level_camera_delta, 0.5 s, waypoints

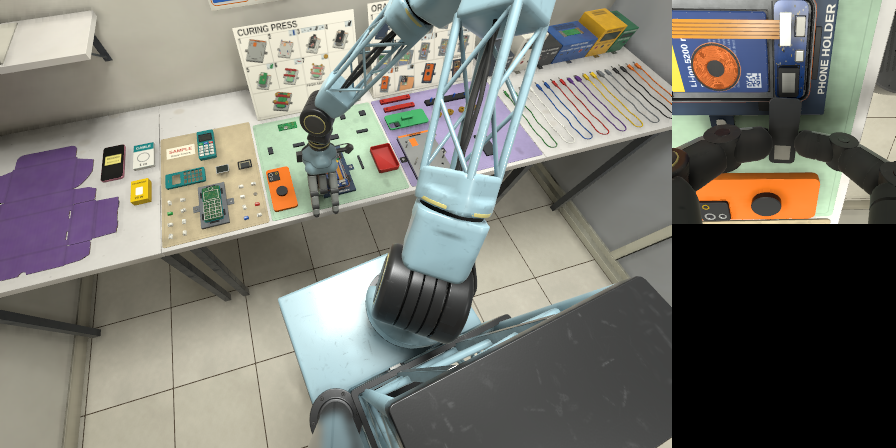R -57 793 558, -6 100 -4, 24 -3 -97, 16, tips 0 -21 158, 30 110 168, 0 18 160, -30 110 168. Base. Camera 832, 0 89 46, 100 0 0

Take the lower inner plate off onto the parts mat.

R462532492500496491485t500501499i500500500m500497498r500500500 B500500500
